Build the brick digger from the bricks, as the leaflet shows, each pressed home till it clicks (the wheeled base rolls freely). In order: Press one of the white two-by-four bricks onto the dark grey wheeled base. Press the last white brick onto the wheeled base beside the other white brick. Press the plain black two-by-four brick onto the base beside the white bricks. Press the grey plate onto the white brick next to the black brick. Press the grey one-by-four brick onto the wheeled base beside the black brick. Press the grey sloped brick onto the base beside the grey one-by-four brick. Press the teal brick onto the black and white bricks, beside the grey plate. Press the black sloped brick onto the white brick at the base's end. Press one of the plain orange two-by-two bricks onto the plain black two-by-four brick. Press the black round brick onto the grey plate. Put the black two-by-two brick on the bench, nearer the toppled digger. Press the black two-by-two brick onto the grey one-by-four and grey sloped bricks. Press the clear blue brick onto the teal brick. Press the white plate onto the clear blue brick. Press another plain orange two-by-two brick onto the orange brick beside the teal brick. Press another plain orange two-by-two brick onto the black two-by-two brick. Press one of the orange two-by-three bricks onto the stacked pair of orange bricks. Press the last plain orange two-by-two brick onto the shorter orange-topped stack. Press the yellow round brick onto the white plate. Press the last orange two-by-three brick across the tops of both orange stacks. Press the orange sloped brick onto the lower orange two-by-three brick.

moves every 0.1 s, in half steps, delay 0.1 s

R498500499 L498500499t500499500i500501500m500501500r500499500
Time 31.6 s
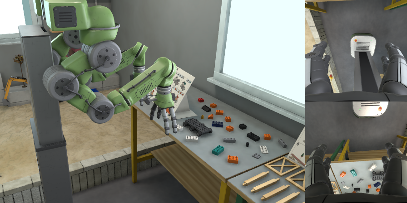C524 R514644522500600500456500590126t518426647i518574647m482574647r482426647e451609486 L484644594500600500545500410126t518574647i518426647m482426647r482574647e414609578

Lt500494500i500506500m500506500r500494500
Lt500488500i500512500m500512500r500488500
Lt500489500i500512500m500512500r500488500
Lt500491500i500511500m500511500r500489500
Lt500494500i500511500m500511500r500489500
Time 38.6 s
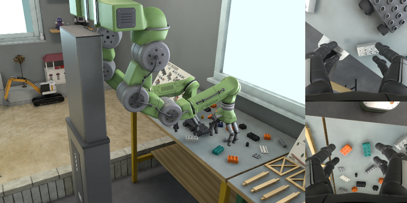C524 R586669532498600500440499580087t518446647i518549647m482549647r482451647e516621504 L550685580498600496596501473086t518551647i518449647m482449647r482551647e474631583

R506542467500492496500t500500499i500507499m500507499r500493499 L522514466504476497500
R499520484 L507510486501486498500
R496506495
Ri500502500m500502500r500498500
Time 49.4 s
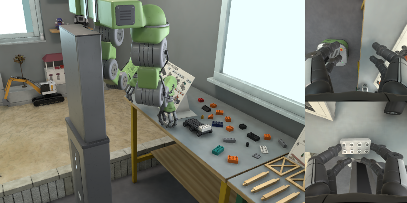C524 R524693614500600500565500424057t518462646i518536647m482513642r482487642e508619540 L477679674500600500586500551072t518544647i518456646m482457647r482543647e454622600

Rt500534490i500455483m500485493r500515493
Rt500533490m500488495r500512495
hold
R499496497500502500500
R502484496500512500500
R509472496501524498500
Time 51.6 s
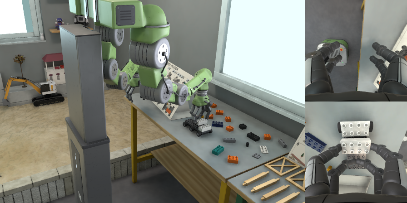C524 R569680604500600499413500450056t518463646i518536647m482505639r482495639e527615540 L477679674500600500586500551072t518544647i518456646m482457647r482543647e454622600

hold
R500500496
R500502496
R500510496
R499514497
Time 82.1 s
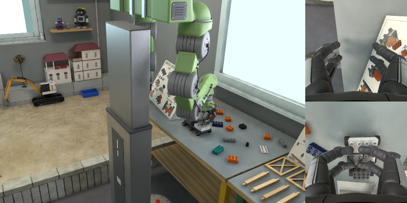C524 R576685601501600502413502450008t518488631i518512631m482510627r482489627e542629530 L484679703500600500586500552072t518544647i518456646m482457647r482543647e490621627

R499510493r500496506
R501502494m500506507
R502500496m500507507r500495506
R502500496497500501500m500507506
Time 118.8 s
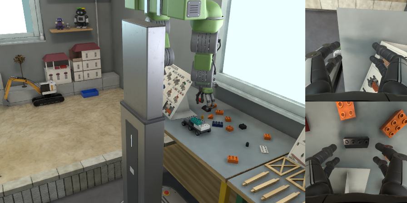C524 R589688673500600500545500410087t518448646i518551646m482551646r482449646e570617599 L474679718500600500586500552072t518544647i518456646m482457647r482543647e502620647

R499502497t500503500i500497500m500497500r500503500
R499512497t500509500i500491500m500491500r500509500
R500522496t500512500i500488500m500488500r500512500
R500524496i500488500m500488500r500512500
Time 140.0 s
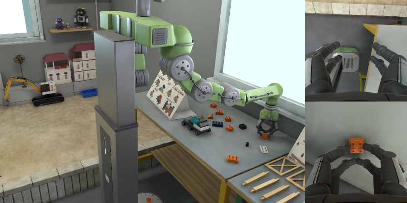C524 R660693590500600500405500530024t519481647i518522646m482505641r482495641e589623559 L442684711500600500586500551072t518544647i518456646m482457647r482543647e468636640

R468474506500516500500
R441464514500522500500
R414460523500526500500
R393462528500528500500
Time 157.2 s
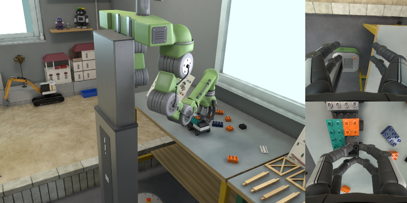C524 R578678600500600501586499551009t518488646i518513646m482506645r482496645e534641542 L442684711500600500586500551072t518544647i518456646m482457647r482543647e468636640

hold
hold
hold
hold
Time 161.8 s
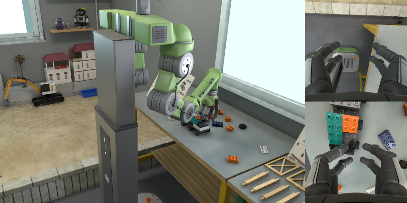C524 R583677601499600501574500568035t518474647i518525646m482520646r482480646e537638545 L442684711500600500586500551072t518544647i518456646m482457647r482543647e468636640

R619512528499432497500t500495499
R621524527499436497500
R623524528502440496500
R620518529505440496500t500502500r500499500e583462545 Le500502500
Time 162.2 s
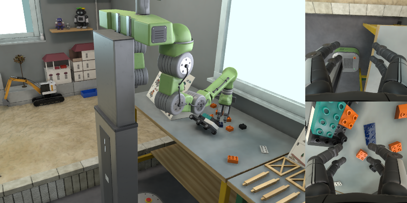C524 R606679607498600499534502594056t519462646i518534647m482534647r482466647e553632557 L442684711500600500586500551072t518544647i518456646m482457647r482543647e468637640

R617518527505438496500t500503501
R609520525503434495500
R596524523503436495500t500502500
R566524516504450497500
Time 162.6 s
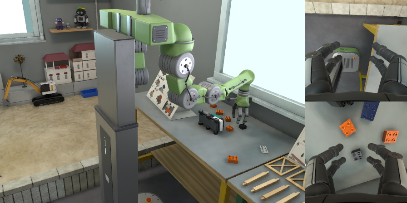C524 R631683613498600499489501599054t519464647i518535647m482535647r482465647e571623566 L442684711500600500586500551072t518544647i518456646m482457647r482543647e468637640

R537522508504466497500
R515514501
R503504499502494496500
hold
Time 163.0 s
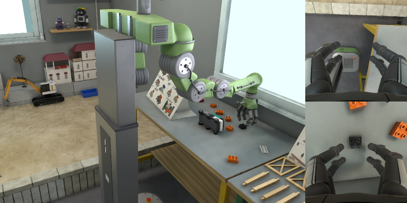C524 R641688616499600500463500593053t519465646i518535647m482535647r482465647e579618570 L443684711500600500586500551072t518544647i518456646m482457647r482543647e468637640

hold
R497512496t500502500i500497500m500497500r500503500
R497524494t500508500i500492500m500492500r500509500
R497528494t500512500i500488500m500488500r500512500
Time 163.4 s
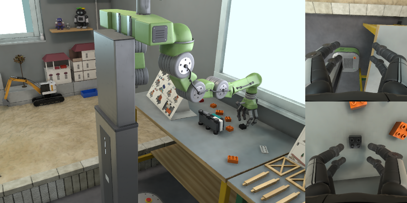C524 R641688616500600500463500593052t519466646i518534647m482534647r482466647e579619570 L442684711500600500586500551072t518544647i518456646m482457647r482543647e468637640

R497524496t500512500i500488500m500488500r500512500
R499514497t500512500i500488500m500488500r500513500
R499506497t500512500i500488500m500488500r500512500
Rt500504498i500492497m500493497r500507497
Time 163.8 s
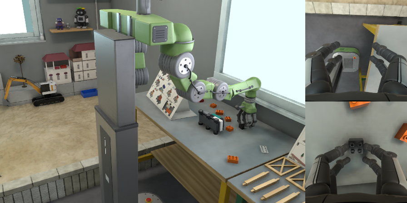C524 R640693615500600500463500593028t519478647i518523647m482521647r482479647e578621570 L442684711500600500586500551072t518544647i518456646m482457647r482543647e468637640

R498502499t500514493i500477490m500482491r500517491
Rt500523487i500464480m500473483r500527483
Rt500526487i500463480m500474485r500526484
R499500497t500528487i500462480m500479488r500521488
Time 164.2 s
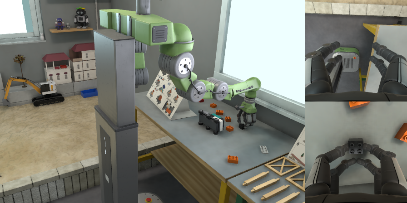C524 R641694615500600500463500593025t519479646i518521646m482506641r482494641e579621570 L442684711500600500586500551072t518544647i518456646m482457647r482543647e468637640

hold
Rm500480489
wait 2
R499496497500498500500
R494482499500486500500
R484464501500470500500
R453448507500444500500
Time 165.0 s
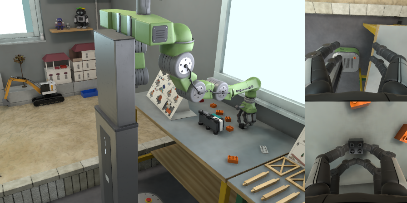C524 R640693616500600500459500591025t519480646i518521646m482505641r482495641e578621570 L442684711500600500586500551072t518544647i518456646m482457647r482543647e468637640

R421442513500422500500
R397442516500414500500
R383446521499416502500
R376454521497418501500
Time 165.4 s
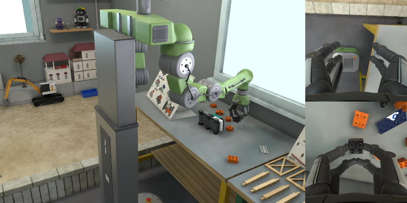C524 R626681618501600501421500561025t519480646i518521646m482505641r482495641e567622567 L442684711500600500586500551072t518544647i518456646m482457647r482543647e468637640

R375460523497418501500
R373466524499418502500
R375474523498416504500
R384494519498412504500
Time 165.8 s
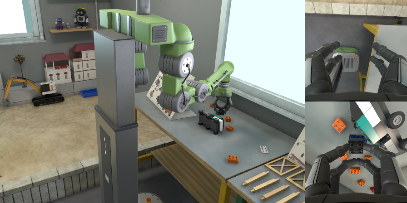C524 R601673624502600501400502507025t519480646i518521646m482505641r482495641e552621564 L442684711500600500586500551072t518544647i518456646m482457647r482543647e468637640

R403514517499414502500e458512490
R438532511499440502500
R471540503499470502500
R490534497498490504500
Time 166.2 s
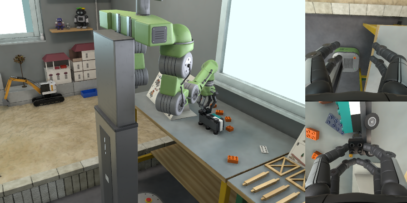C524 R582674628502600501412502453025t519480646i518520646m482505641r482495641e543623561 L442684711500600500586500551072t518544647i518456646m482457647r482543647e468637640

hold
hold
hold
R493522492
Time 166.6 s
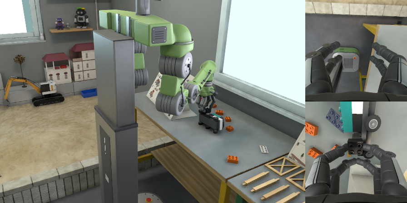C524 R581674628502600500414502448024t519479646i518519645m482505641r482495641e543623562 L442684711500600500586500551072t518544647i518456646m482457647r482543647e468637641

R493514492
R495508493
R495502493
R496496495
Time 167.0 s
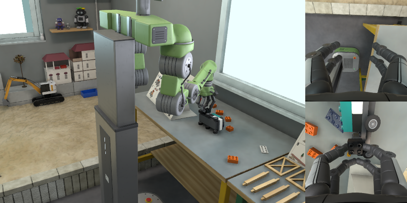C524 R581674628502600500414501448024t519479646i518519645m482505641r482495641e542623562 L442684711500600500586500551072t518544647i518456646m482457647r482543647e468637641

R496488495
R497478496
R502472492502504501500
R514466478500516500500e505502496 Le500498500
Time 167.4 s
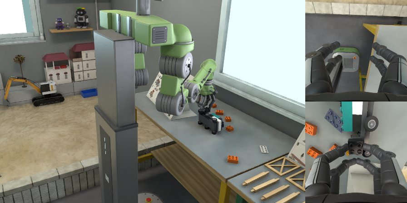C524 R580672628500600500414500449025t519479646i518520645m482505641r482495641e542621561 L442684711500600500586500551072t518544647i518456646m482457647r482543647e468637641

R526462459500530500500e506508488
R543470430500540500500
R559482404499544502500
R568494391499542502500
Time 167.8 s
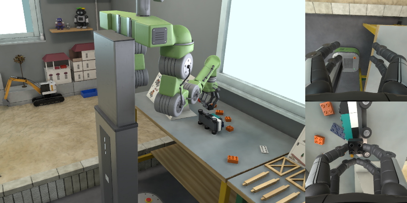C524 R585665620501600501406501465025t519479646i518520646m482505641r482495641e543622558 L442684711500600500586500551072t518544647i518456646m482457647r482543647e468637640

R570504387499540502500
R570516387498540499500
R568528391498540499500
R564548398498538499500
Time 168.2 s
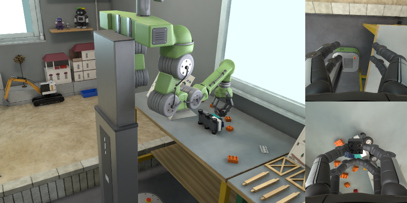C524 R599666598500600501400500494025t519479646i518520646m482505641r482495641e544624548 L442684711500600500586500551072t518544647i518456646m482457647r482543647e468637641

R559568409498538499500
R542586432498532499500
R525596457498524499500
R511584479498514499500
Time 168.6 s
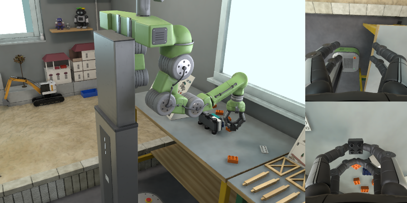C524 R611679580499600501402499519025t519479646i518520646m482505641r482495641e546632542 L442684711500600500586500551072t518544647i518456646m482457647r482543647e468637641

R504560493
R501534498
R498520499
R499510497
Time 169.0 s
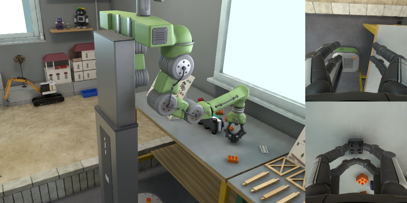C524 R613692577499600500403499525025t519479646i518520646m482505641r482495641e545638542 L443684711500600500586500551072t518544647i518456646m482457647r482543647e468637641

R499506497
R499502497i500462480r500521488
hold
hold
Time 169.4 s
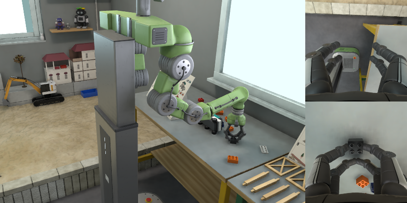C524 R613694577500600500403500525025t519479646i518520646m482505641r482495641e545639542 L442684711500600500586500551072t518544647i518456646m482457647r482543647e468637641

Rt500514495i500479492m500489494r500511494
Rt500501500i500499500m500499500r500501500
Rt500499500i500501500m500501500r500499500
Rt500499500i500501500m500501500r500499500
Rt500498500i500501500m500501500r500498500
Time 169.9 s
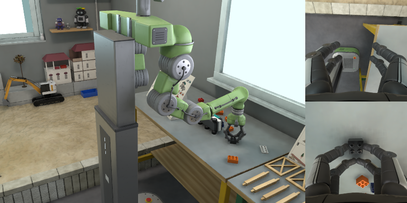C524 R613694577500600500403500525029t519477646i518522646m482507642r482493642e545639542 L442684711500600500586500551072t518544647i518456646m482457647r482543647e468637641

Rt500498500i500502500m500502500r500498500
Rt500491500i500509500m500515503r500484503
Rt500486500i500514500m500524504r500476504
Rt500483500i500518500m500529504r500471504
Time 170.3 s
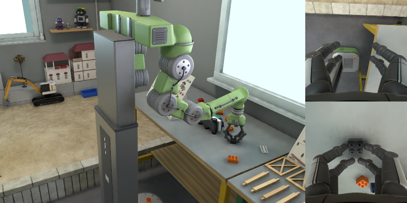C524 R613694577500600500403500525040t519471647i518527646m482514643r482485643e545639542 L442684711500600500586500551072t518544647i518456646m482457647r482543647e468637641

Rt500482500i500519500m500527502r500473502
Rt500482500i500519500m500524501r500476501
Rt500482500i500519500m500522500r500478500
Rt499483500i500519500m500520500r500480500
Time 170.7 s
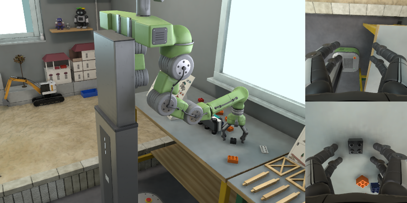C524 R613694577500600500403500525084t519449647i518549647m482547647r482453647e545639541 L442684711500600500586500551072t518544647i518456646m482457647r482543647e468637641

Ri500512500m500514500
Rt500496500
hold
hold
Rr500499500
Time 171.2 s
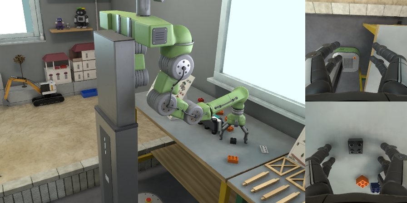C524 R613694577500600500403500525111t519436647i518564647m482564647r482437647e545639542 L442684711500600500586500551072t518544647i518456646m482457647r482543647e468637641

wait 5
R499498497
R499494497
R498486499
R498472499500502500500
R498454499500504500500
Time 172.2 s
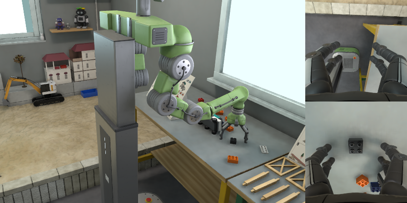C524 R613693577500600500403500525111t519436647i518564647m482564647r482436647e545639542 L442684711500600500586500551072t518544647i518456646m482457647r482543647e468637641

R498432504497512501500
R495410513492524503500e522466518
R491404534487538507500e533446535 Le500502500
R483412563483552511500e525462526 Le501494498
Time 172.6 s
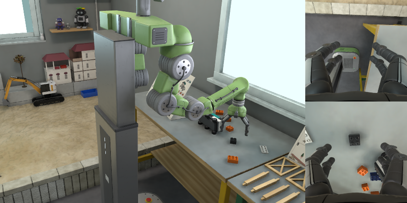C524 R612679579499600498406500534111t519436647i518564647m482564647r482436647e547633543 L442684711500600500586500551072t518544647i518456646m482457647r482543647e468637641

R475434586479560514500
R473464605479564518500
R468490605482566522500
R471516595486566522500
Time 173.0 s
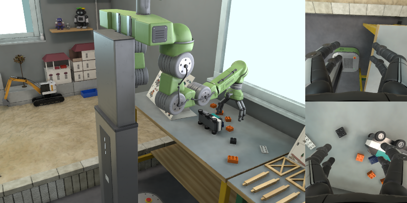C524 R607666595487598487427500569111t519436647i518564647m482564647r482436647e556619556 L442684711500600500586500551072t518544647i518456646m482457647r482543647e468636640

R478530568491554518500
R488538537496536512500e525516526
R494532511499520506500e510516507
R498516499
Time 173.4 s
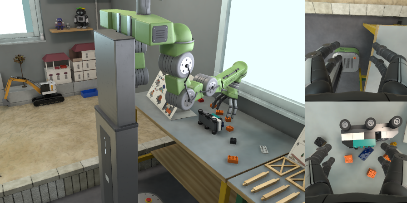C524 R602671610469594486458500591111t519436647i518564647m482564647r482436647e564615567 L443684712500600500586500551072t518544647i518456646m482457647r482543647e468636640

hold
hold
hold
R495512497503500499500
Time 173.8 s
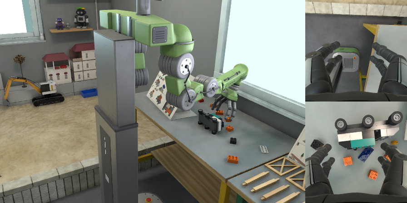C524 R602673611468594487461500592111t519436647i518564647m482564647r482436647e565616567 L442684711500600500586500551072t518544647i518456646m482457647r482543647e468637640

R491522495e494516495
R489528494e493514496
R491524495e495510497
R491520495500502500500e495510497
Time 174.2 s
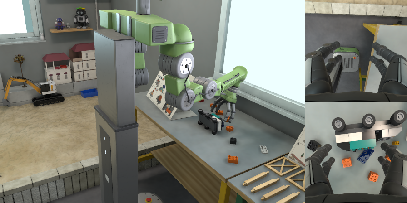C524 R601676611468594488461499592111t519436647i518564647m482564647r482436647e564618566 L442684711500600500586500551072t518544647i518456646m482457647r482543647e468636640

R495512497e496506498
R497508496e498504499
R497506496e498504499
hold
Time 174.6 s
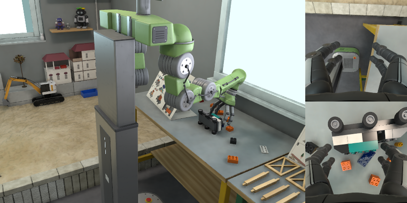C524 R600680610468594488462499593111t519436647i518564647m482564647r482436647e563620566 L442684711500600500586500551072t518544647i518456646m482457647r482543647e468636640

hold
hold
Rt500510502i500490502
Rt500517503i500489502
Rt500517503i500489502
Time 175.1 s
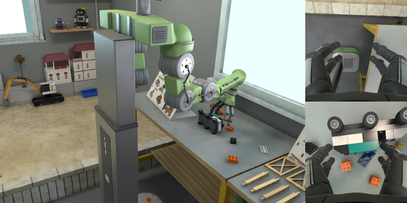C524 R600680610468594488462499593102t519441648i518560648m482564647r482436647e563620565 L442684711500600500586500551072t518544647i518456646m482457647r482543647e468637640

Rt500514501i500489501
Rt499517501i500489501
Rt499517501
Rt499517501
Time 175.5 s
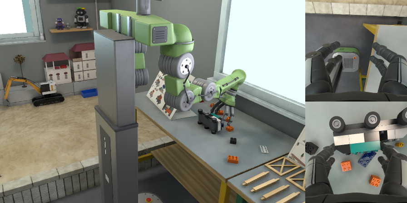C524 R600680610468594488462499593091t518451650i518558648m482564647r482436647e563620565 L442684711500600500586500551072t518544647i518456646m482457647r482543647e468637640

Rt500517500
Rt500516500
hold
Rt500514500i500484502
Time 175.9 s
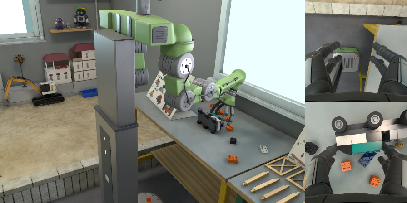C524 R600680610468594488462499593091t518455651i518562647m482564647r482436647e563620566 L442684711500600500586500551072t518544647i518456646m482457647r482543647e468637640

Rt501513500i500483502
R497498496
R493494496502500492500
R487490495503500486500t500513499i500482502e471504483 Le500502500
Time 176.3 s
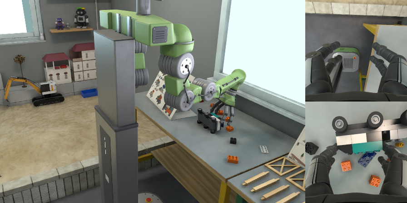C524 R600680610469594488462499593091t519455651i518562647m482564647r482436647e563620565 L442684711500600500586500551072t518544647i518456646m482457647r482543647e468637640

R483486493507500483500e462504474 Le500504500
R480484490510500480500e457512466
R481484488513500480500e452522462
R480484487513500480500 Le499496502
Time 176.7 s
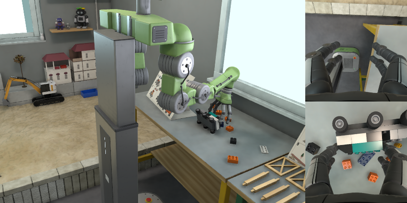C524 R597678609482598493462500593091t519455651i518562647m482564647r482436647e555622560 L442684711500600500586500551072t518544647i518456646m482457647r482543647e468637640

R478486486512500477500i501482502
R476488485513500475500i501482502
R473490484516500474500i501482503
R471490483516500473500i501482503
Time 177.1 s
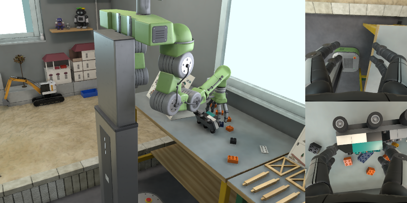C524 R593675607500600502462498592090t519455651i518562647m482564647r482436647e544627551 L442684711500600500586500551072t518544647i518456646m482457647r482543647e468637640

R471494483515500472500i501482502
R469496482515500472500i501481502
R469500482515500472500i501481502
R470502480516500473500i501482502
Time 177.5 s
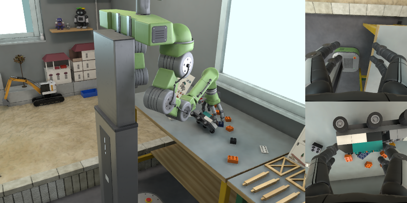C524 R587673604521597513461496592090t519455651i518562648m482564647r482436647e531634539 L442684711500600500586500551072t518544647i518456646m482457647r482543647e468637641

R472504481511498483500i501482502
R475506483505496496500i501482502
R478508486500496504500i502482502
R479510489498496508500i502482502
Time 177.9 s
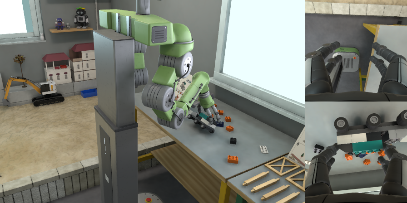C524 R582674601530593520459494591090t518455651i518562648m482564647r482436647e523638527 L442684711500600500586500551072t518544647i518456646m482457647r482543647e468637641

R480512490497496510500i502482502
R481512488497496510500i502482502
R482512486497496510500i502482502
R483514489497496510500i502482502
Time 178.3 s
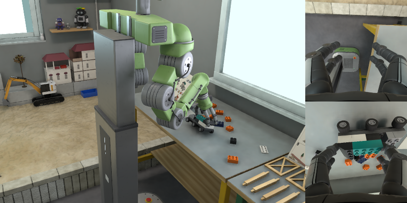C524 R577676599524595519457493590090t518455651i518562648m482564647r482436647e522638526 L442684711500600500586500551072t518544647i518456646m482457647r482543647e468637641

R485514490498494508500i502482502
R487514491496496507500i502482502e498508499
R488512492497496505500i502482502
R489512494497496505500i502482502
